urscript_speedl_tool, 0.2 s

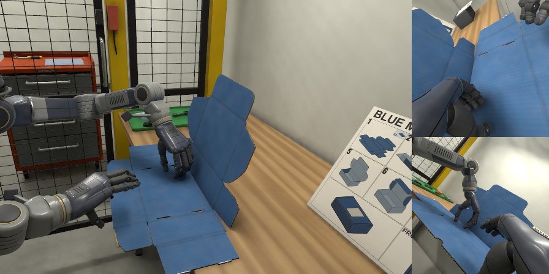R -187 428 578, 43 72 54, 46 -69 56, 96, tips 15 -15 122, 21 104 125, 4 104 125, -13 104 121, -28 103 103. L -77 453 767, 1 100 0, -74 0 68, 33, tips 15 -23 125, 21 -71 126, 4 -71 125, -13 -72 122, -27 -74 109. Base. Camera 1321, 2 40 91, 100 -6 0

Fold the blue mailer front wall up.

speedl(in_tool([0.018, -0.048, 0.011, -0.10, 0.06, -0.10]), a=5) # right
rq_move(25) # right
set_thumb([0.000, 0.033, 0.007]) # right
set_index([0.000, -0.015, 0.000]) # right
set_middle([0.001, -0.026, -0.001]) # right
set_ring([0.000, -0.037, -0.002]) # right
set_little([-0.001, -0.029, 0.015]) # right
speedl(in_tool([0.000, 0.000, 0.000, 0.00, 0.00, 0.00]), a=5) # left
rq_move(163) # left
set_thumb([0.000, 0.000, 0.000]) # left
set_index([0.000, 0.000, 0.000]) # left
set_middle([0.000, 0.000, 0.000]) # left
set_ring([0.000, 0.000, 0.000]) # left
set_little([0.000, 0.000, 0.000]) # left
set_base([0.000, 0.000, 0.00])
